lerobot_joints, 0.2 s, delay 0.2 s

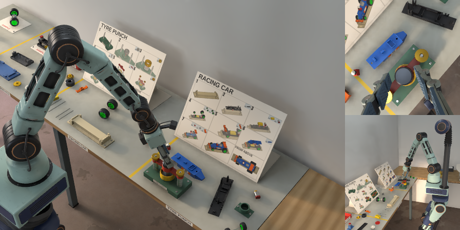R joints 31 25 -4 125 4 10 -1, 428 -279 137, 28 -21 -94, -61 -80 0, 52. Torso joints 398. Base. Camera -517 -988 1414, 60 44 -67, 60 -80 2
{"j1.pos": 31.4, "j2.pos": 24.9, "j3.pos": -3.6, "j4.pos": 125.0, "j5.pos": 4.2, "j6.pos": 9.8, "j7.pos": -1.0, "grip.pos": 38, "t1.pos": 397.9, "forward.pos": 0.0, "left.pos": 0.0, "turn_left.pos": 0.0}

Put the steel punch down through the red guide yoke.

{"j1.pos": 28.7, "j2.pos": 12.6, "j3.pos": -6.4, "j4.pos": 129.6, "j5.pos": 2.3, "j6.pos": 17.3, "j7.pos": 0.6, "grip.pos": 78, "t1.pos": 397.9, "forward.pos": 0.0, "left.pos": -0.1, "turn_left.pos": 0.0}
